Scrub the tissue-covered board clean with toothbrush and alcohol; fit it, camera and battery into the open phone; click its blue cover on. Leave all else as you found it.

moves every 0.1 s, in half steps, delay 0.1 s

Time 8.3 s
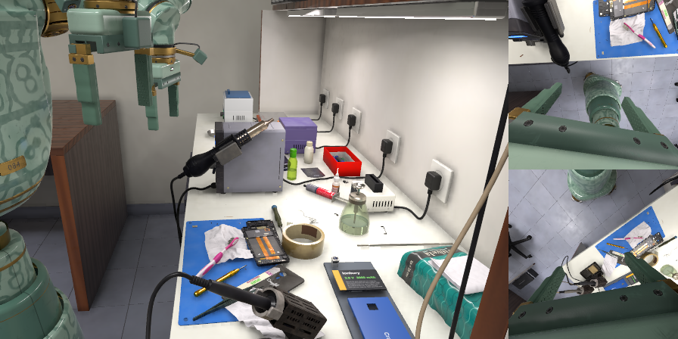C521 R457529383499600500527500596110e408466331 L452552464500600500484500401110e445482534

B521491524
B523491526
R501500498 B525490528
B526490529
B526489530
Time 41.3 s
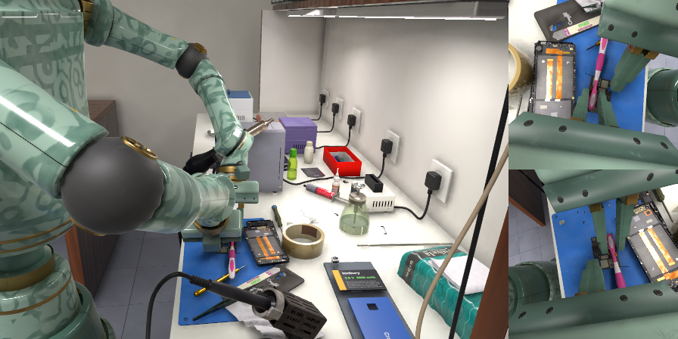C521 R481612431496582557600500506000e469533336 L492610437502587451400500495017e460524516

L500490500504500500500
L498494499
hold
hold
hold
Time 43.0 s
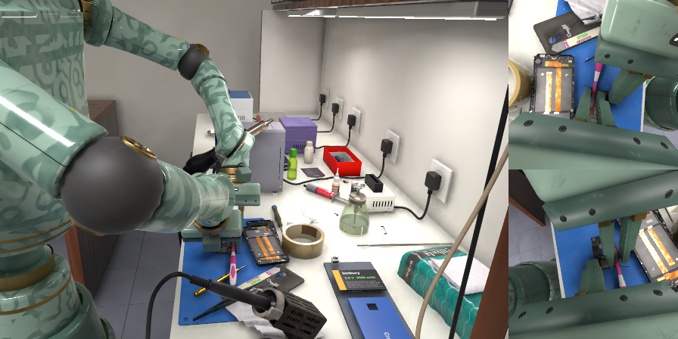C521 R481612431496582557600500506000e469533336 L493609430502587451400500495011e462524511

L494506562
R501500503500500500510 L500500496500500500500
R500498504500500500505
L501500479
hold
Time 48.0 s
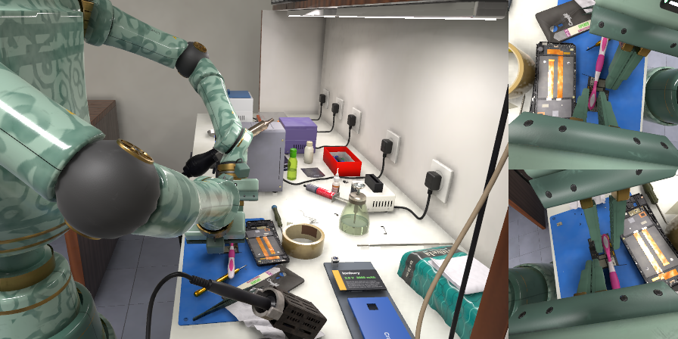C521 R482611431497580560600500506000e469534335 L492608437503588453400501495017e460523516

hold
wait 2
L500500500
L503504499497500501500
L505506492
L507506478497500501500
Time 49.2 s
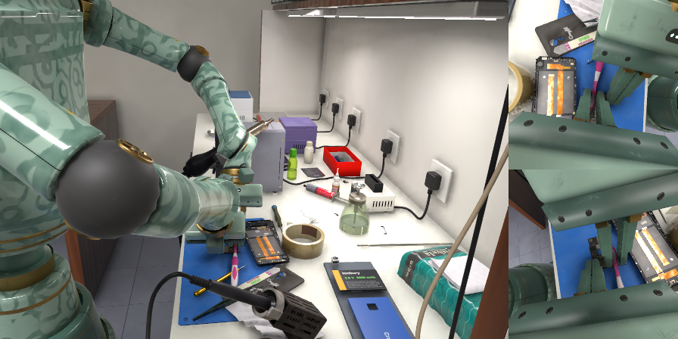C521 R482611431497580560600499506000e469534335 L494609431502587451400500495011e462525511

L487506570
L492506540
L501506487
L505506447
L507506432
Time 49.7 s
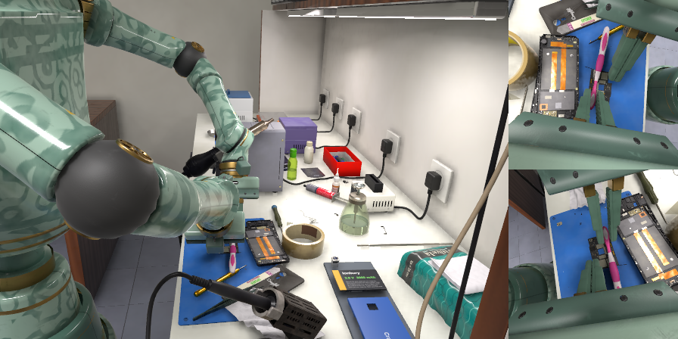C521 R482611431497580560600499506000e469534335 L492609439503587451400500495011e458524518

L503504462
L497504517
L490504557
L487504570
L493504541
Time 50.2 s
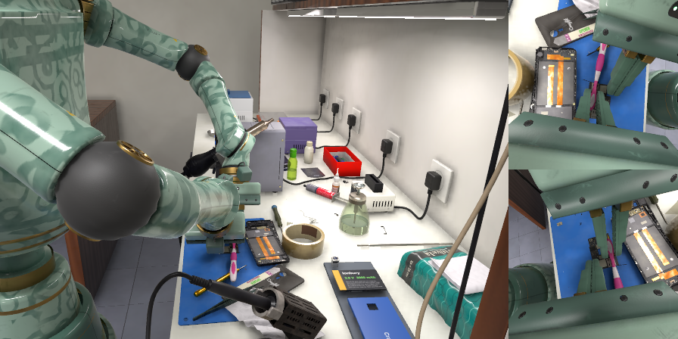C521 R482611431497580560600500506000e469534335 L493610436503587451400500495011e460525516

L504504486
L510504447e529502457
L514504433
L507502462
L497502517
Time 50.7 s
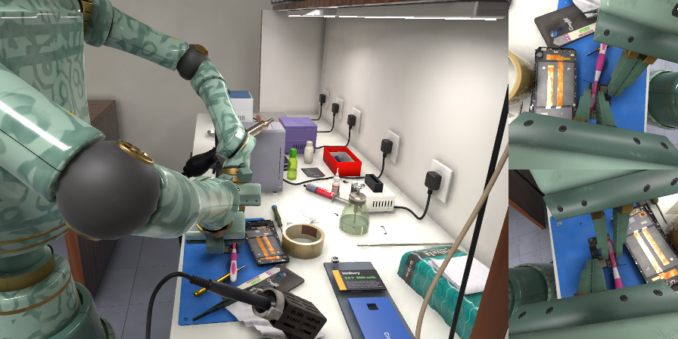C521 R482611431497580560600500506000e469534335 L494610432502587451400500495011e462525512

L491502556
L490502569
L493504538
L501504484
L505504447
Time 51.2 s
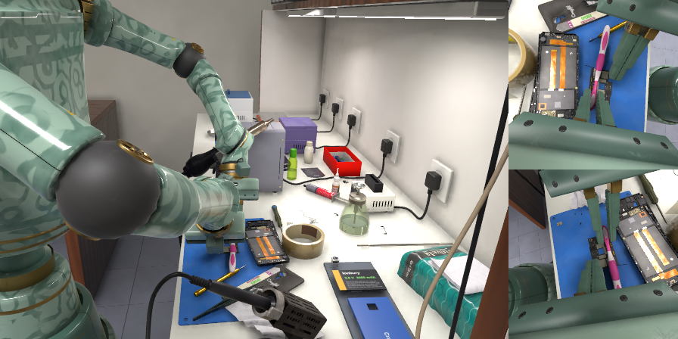C521 R482611431497580560600499506000e469534335 L492610441503587450400500495011e457524519

L509504433
L504504460
L496504514
L490506553
L489506571
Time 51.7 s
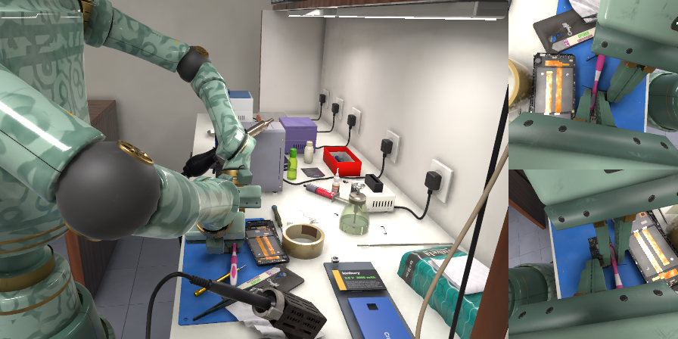C521 R482611431497580560600500506000e469534335 L493610431503587451400500495011e461525513

hold
L501504491e510494487
L505502470
L503502476
hold
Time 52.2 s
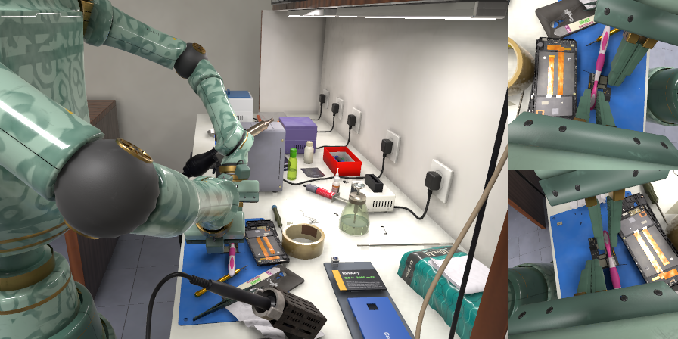C521 R482611431497580560600500506000e469534335 L492610438502587451400500495011e459524516

hold
hold
L501502498500500500510
L500502500500500500506
L500502500
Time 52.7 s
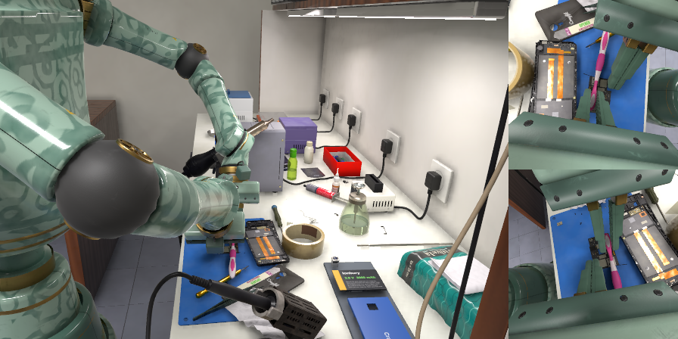C521 R482611431497580560600500506000e469534335 L492610437503587451400500495012e460524516

hold
hold
L500496500502500501500
L500492500504500500500
L503490499
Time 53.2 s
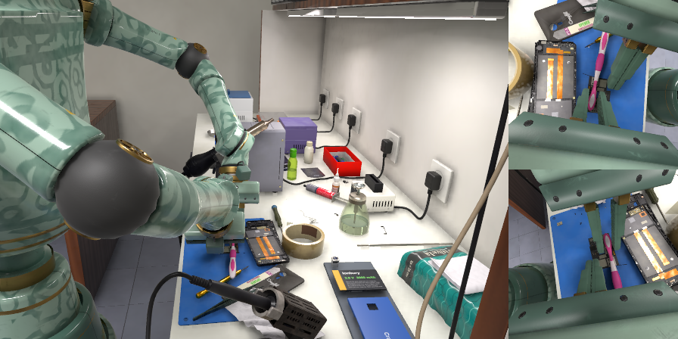C521 R482611431497580560600500506000e469534335 L492610437502588452400500495017e460524515

hold
hold
hold
L500500500500500500483
hold
hold
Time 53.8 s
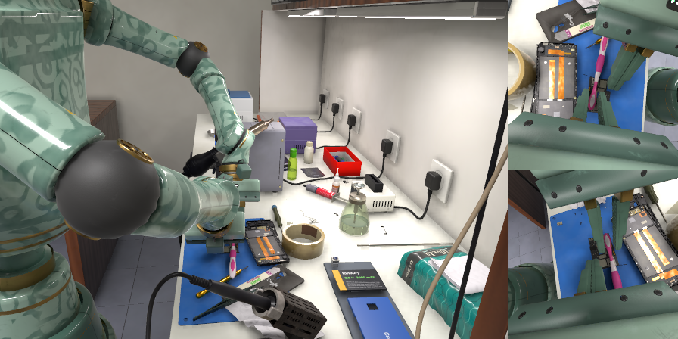C521 R482611431496580560600500506000e469534335 L493609437502588453400500495013e460523515

hold
L499500502498500499500
L499504502
L500506496497500501500
L503506480497500501500
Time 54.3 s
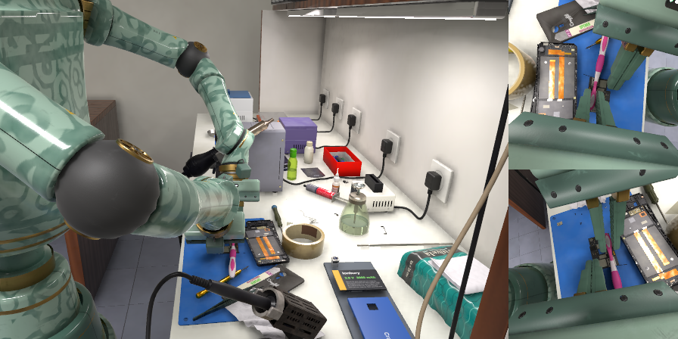C521 R482611431497580560600500506000e469534335 L493609437503588452400500495011e460523516

L505506465
L506506461
hold
L497506520
L491506556
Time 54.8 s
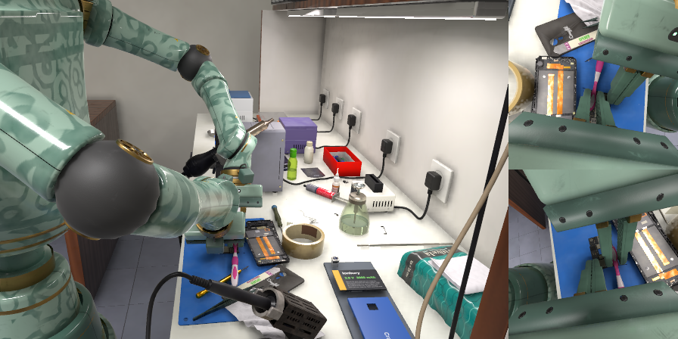C521 R482611431497580560600500506000e469534335 L494609431503587451400500495011e462525511

L486506571
L490506550
L498506496
L505506451
L507506432e533508447
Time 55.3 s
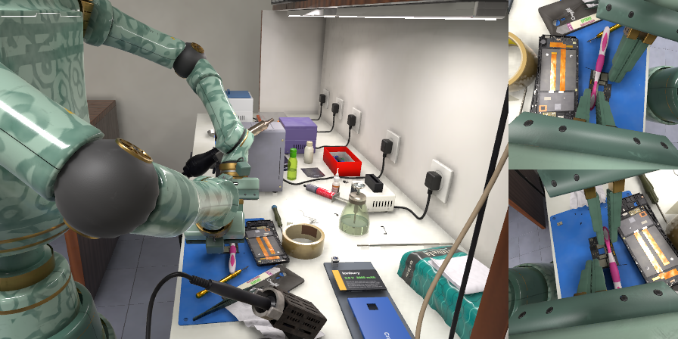C521 R482611431497580560600499506000e469534335 L492609440503587451400500495011e458524518

L505504451
L499502506
L492502551
L488502568
L492504547
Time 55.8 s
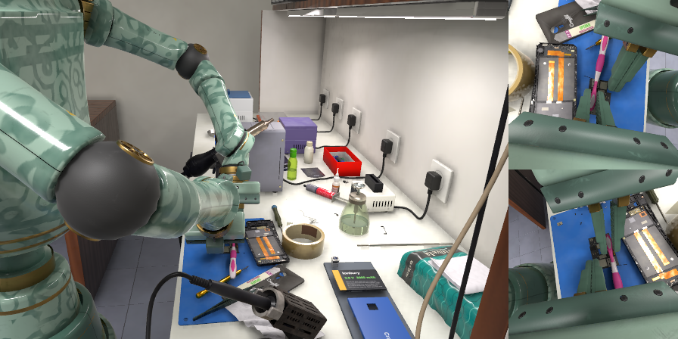C521 R482611431497580560600500506000e469534335 L492610438503587451400500495011e460524515

L501504494
L509504451
L512504432
L509502451
L497502505
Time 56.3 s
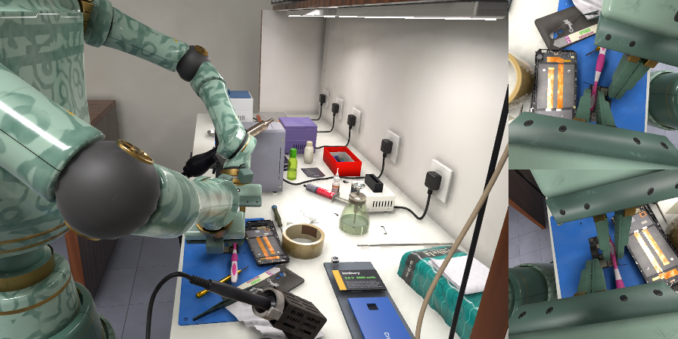C521 R482611431497580560600500506000e469534335 L494610432502587451400500495011e461525513

L491502549e482490536
L490504569
L492504551
L499504497
L506504452
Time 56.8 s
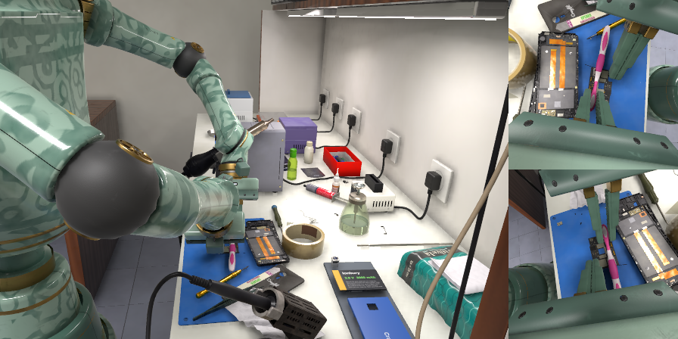C521 R482611431497580560600500506000e469534335 L492610441503587451400500495011e457524519

L508504430
L506504449
L497504505
L491504549
L489506571
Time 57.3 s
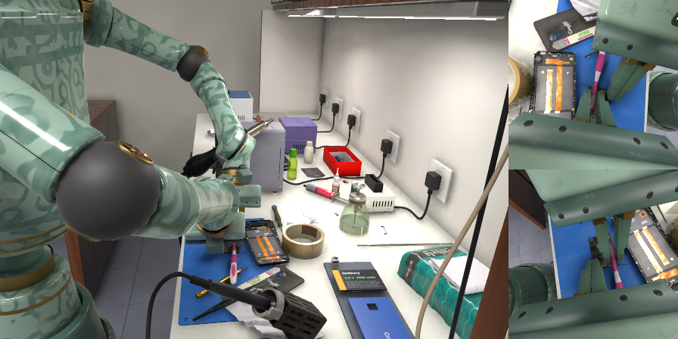C521 R482611431496580560600500506000e469534335 L493610434503587451400500495011e461525512

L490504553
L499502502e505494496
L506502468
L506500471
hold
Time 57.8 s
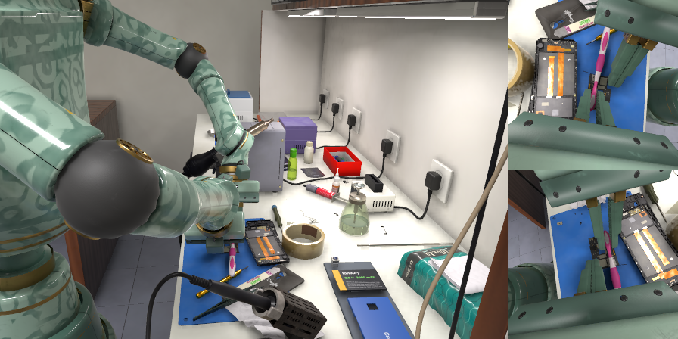C521 R482611431497580560600500506000e469534335 L492610437502587451400500495011e459524516

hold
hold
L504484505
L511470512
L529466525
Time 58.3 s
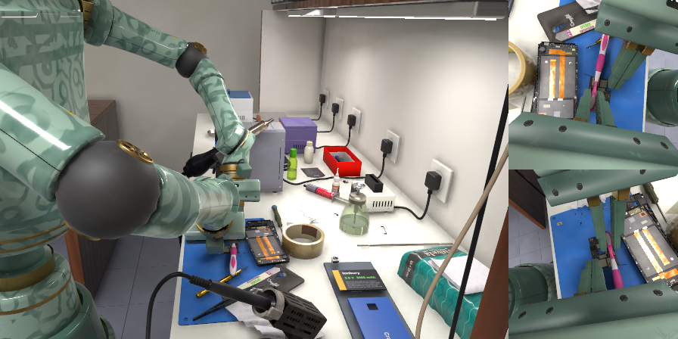C521 R482611431496580560600500506000e469534335 L493608437503587451400500495011e460523516

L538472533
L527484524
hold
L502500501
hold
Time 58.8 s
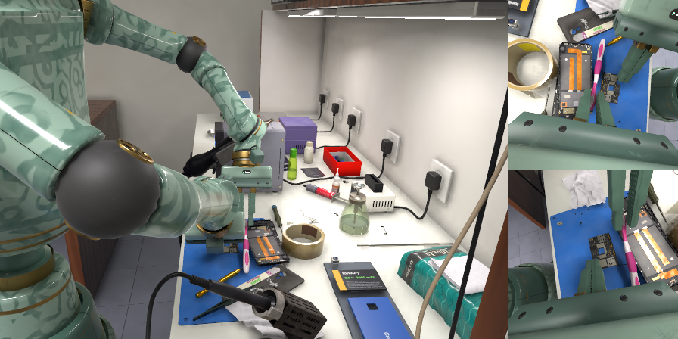C521 R482611431496580560600500506000e469534335 L499603443503587451400500495011e459520519

L499498502500498500500
L491488506505482503500
L483476513509462508500
L476468527513444510500
L470462540516432512500
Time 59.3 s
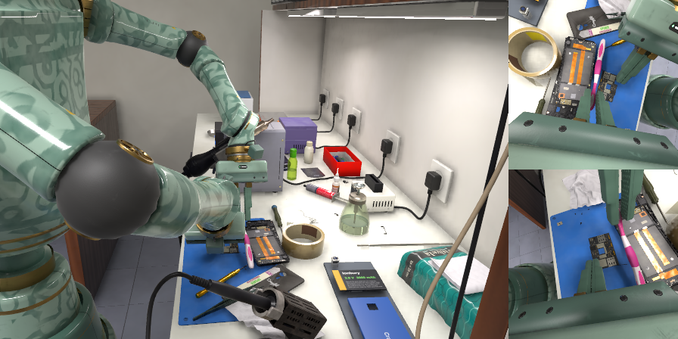C521 R482611431496580560600500506000e469534335 L497601444507589455402498481010e459517521

L468460548517424515500
L464462553517420515500
R499494502 L465462556518418516500
R501486503497500501500 L466462559518416516500
R505480508484498499500 L463464559518418516500e494466513
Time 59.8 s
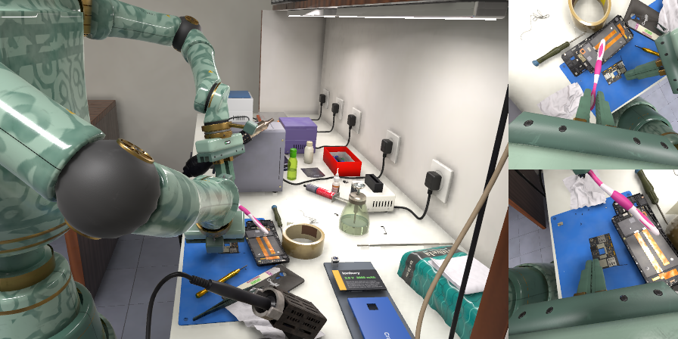C521 R482611431496580560600500506000e469534335 L487589458518596481444494417010e454508530

R507482511466496498500 L462468561517424515500e495462511
R514484518444496496500 L469476554511450512500e486476515
R519482522426496494500 L477486540506478506500e478488519
R518486521429496493500 L485494524
R513494517448498493500
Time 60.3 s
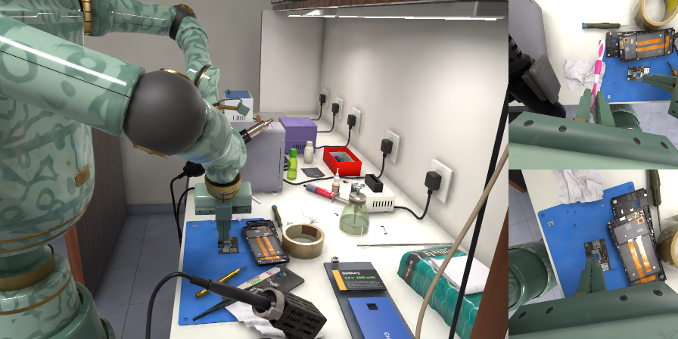C521 R486606435498598519599500511000e477521357 L479583471514599498488499401010e450501535

R508496510472498496500 L498498499
R503498502
hold
hold
hold
hold
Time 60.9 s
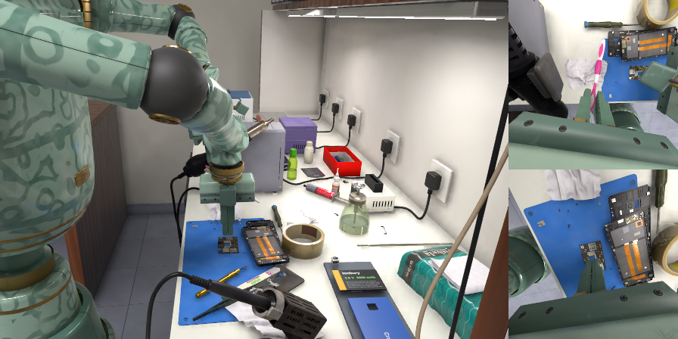C521 R487606437500600500599500512000e476516374 L479583472514599498488500401010e449501535

hold
R498500496500502500500 L499500497 B501500502
R497500493 L501500494500502500500 B502499505
R498498492500502500500 L501498491 B502499507
R497498489500504500500 L500498488500504500500 B503499509
R495500485500506500500 L500498488500506500500 B504499512
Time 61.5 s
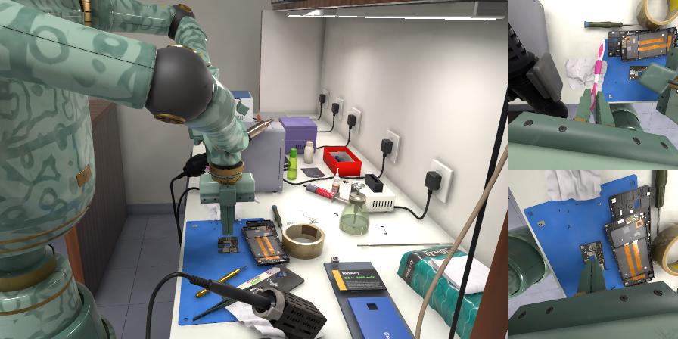C521 R487606437500600500599500512000e477516374 L479583472514599498488500401010e449501535

R493500484500506500500 L501500487500506500500 B505498514
R493500481500506500500 L502500482500506500500 B505498516
R492500479500506500500 L501500479500506500500 B506498517
R490500478500508500500 L501500479500508500500 B506498519
R492500476500508500500 L502500478500508500500 B507498521
